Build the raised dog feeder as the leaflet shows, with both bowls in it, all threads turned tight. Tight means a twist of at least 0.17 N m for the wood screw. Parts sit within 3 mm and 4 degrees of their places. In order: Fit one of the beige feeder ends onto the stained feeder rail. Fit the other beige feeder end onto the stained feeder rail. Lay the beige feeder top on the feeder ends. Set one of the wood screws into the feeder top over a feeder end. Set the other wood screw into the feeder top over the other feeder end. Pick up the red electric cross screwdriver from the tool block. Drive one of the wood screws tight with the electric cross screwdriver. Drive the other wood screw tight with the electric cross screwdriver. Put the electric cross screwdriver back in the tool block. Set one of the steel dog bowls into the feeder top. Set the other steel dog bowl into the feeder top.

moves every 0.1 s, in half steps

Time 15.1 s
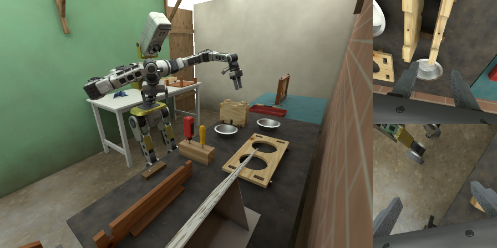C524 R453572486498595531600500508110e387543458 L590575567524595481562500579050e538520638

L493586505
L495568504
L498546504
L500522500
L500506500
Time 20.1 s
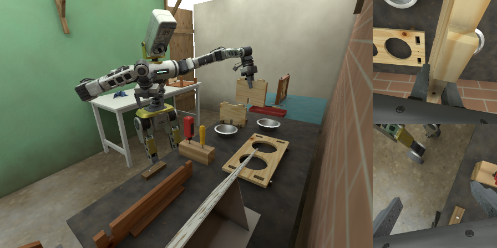C524 R451572468503595530600500490110e380543452 L598564524521595477574500567018e559517603

B560496428
L498498499 B559496429
B554496435
R497500501 B547497444
L498496504 B537498455
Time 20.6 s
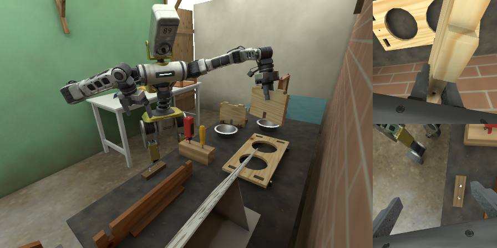C524 R440572440511595529593500464110e369543444 L598564455514595472589500545018e580516546

L499496506 B525499469
R501498503 L501496507 B512500485
R503498504 L502496510
L501496507
hold
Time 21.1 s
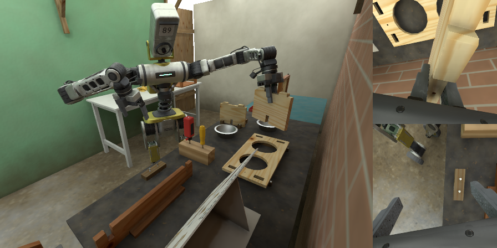C524 R439572437512595528592500460110e367543443 L596564447513595471591500542018e583517534

hold
hold
hold
L486502488500498500500
L467506472500494500500
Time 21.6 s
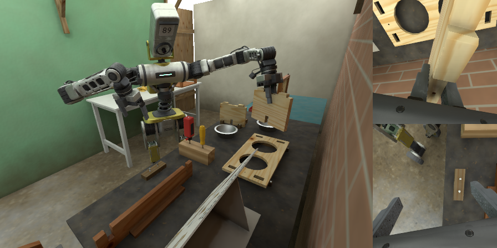C524 R439572436512595528592500460110e367543443 L594564444513595472591500542018e583517533

L444510453500492500500
L427514442500490500500
L417518439500488500500
L412518439500486500500
L407518440500486500500e460484425
